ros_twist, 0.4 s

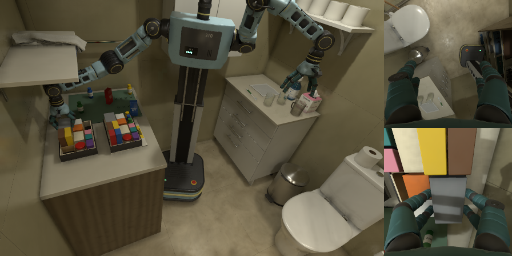R 312 -678 88, 0 0 -100, 44 -90 0, 53, tips 19 -34 131, 19 35 131, -19 35 131, -19 -34 131. L 326 464 461, 0 0 -100, 0 -100 0, 112, tips 19 66 131, 19 -66 131, -19 -66 131, -19 66 131. Base. Camera 1164 -81 863, -77 8 -64, 0 99 13

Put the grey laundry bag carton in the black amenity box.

right_twist: {linear: {x: 0.000, y: -0.001, z: 0.031}, angular: {x: 0.00, y: 0.00, z: 0.00}}
right_gripper: {position: 0.067}
right_thumb: {thumb_x: 0.000, thumb_y: -0.020, thumb_z: 0.000}
right_index: {index_x: 0.000, index_y: 0.019, index_z: 0.000}
right_middle: {middle_x: 0.000, middle_y: 0.017, middle_z: 0.000}
right_ring: {ring_x: 0.000, ring_y: -0.021, ring_z: 0.000}
left_twist: {linear: {x: 0.000, y: 0.000, z: 0.000}, angular: {x: 0.00, y: 0.00, z: 0.00}}
left_gripper: {position: 0.112}
left_thumb: {thumb_x: 0.000, thumb_y: 0.000, thumb_z: 0.000}
left_index: {index_x: 0.000, index_y: 0.000, index_z: 0.000}
left_middle: {middle_x: 0.000, middle_y: 0.000, middle_z: 0.000}
left_ring: {ring_x: 0.000, ring_y: 0.000, ring_z: 0.000}
cmd_vel: {linear: {x: 0.000, y: 0.000}, angular: {z: 0.000}}
